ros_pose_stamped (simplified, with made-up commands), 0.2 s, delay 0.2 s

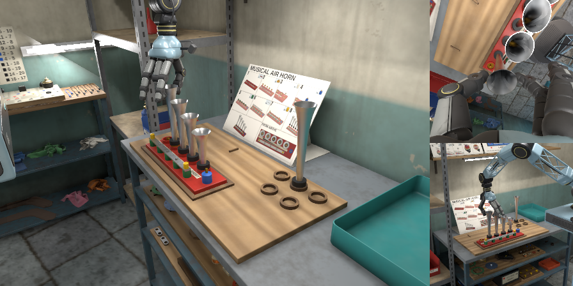R 630 355 250, -7 -3 -100, -87 -49 7, 52, tips 0 -39 175, 30 102 173, 0 36 177, -30 101 173. Base. Camera 210 -593 523, 48 77 -42, 84 -54 -4
pose: {position: {x: 0.6301, y: 0.3547, z: 0.2501}, orientation: {x: 0.862, y: -0.506, z: -0.020, w: 0.031}}
gripper: {position: 0.0516}
thumb: {thumb_x: 0.0000, thumb_y: -0.0387, thumb_z: 0.1752}
index: {index_x: 0.0303, index_y: 0.1022, index_z: 0.1734}
middle: {middle_x: 0.0000, middle_y: 0.0362, middle_z: 0.1774}
ring: {ring_x: -0.0303, ring_y: 0.1010, ring_z: 0.1732}
base: {forward: 0.0000, left: 0.0000, turn_left: 0.000}

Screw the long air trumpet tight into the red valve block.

pose: {position: {x: 0.6302, y: 0.3541, z: 0.2542}, orientation: {x: 0.990, y: -0.136, z: -0.006, w: 0.032}}
gripper: {position: 0.0578}
thumb: {thumb_x: 0.0000, thumb_y: -0.0424, thumb_z: 0.1757}
index: {index_x: 0.0303, index_y: 0.1237, index_z: 0.1579}
middle: {middle_x: 0.0000, middle_y: 0.0393, middle_z: 0.1784}
ring: {ring_x: -0.0303, ring_y: 0.1235, ring_z: 0.1577}
base: {forward: -0.0001, left: 0.0000, turn_left: 0.000}
